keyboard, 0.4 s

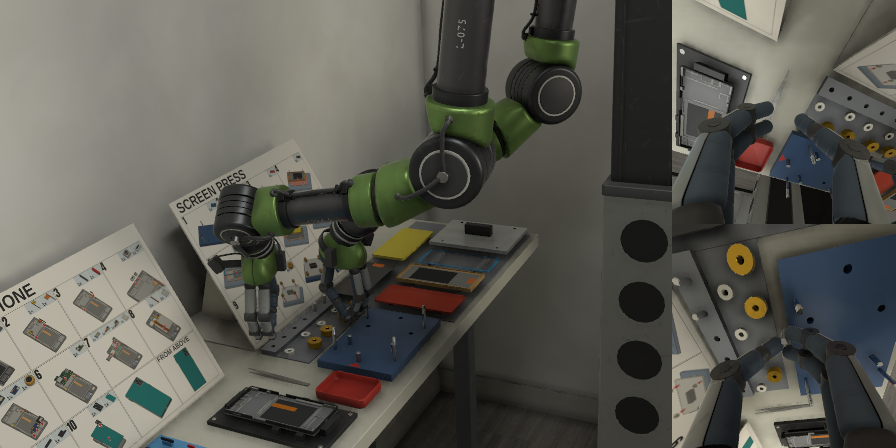R -40 750 1519, -1 100 0, 84 0 -55, 0, tips 0 -9 145, 12 9 147, -12 5 146. L -170 705 1392, 0 100 0, 19 0 98, 23, tips 0 21 146, 12 -20 147, -12 -20 147. Base. Camera 1599, -3 36 93, 100 8 0

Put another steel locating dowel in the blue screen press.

R> d15 r1 s9 e3 thumb 0 1 -1 middle 0 -1 -1
